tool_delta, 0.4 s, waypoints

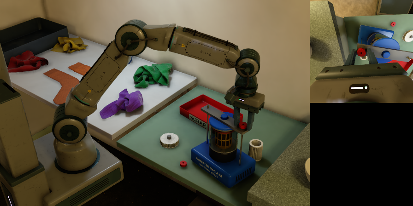R 249 768 1055, 1 100 0, -79 0 62, 35. Base. Camera 1792, -3 54 84, 100 5 0

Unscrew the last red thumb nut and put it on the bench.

R499501501500500557486 B500500500
